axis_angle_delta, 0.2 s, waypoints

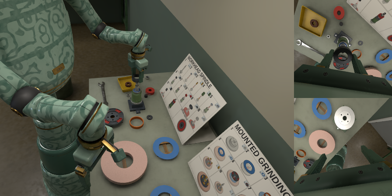R 469 -239 278, 0 0 -100, 0 -100 0, 110. L 344 295 207, 0 1 -100, 86 -52 -1, 56. Base. Camera 684 -469 811, -25 70 -67, 92 39 6

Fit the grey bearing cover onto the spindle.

right position: 0.0 0.0 0.0
left position: 0.0 0.0 -4.0; rotation: 0.81 0.30 -0.50 0.4; gripper: 4.6
base: 0.0 0.0 0.0
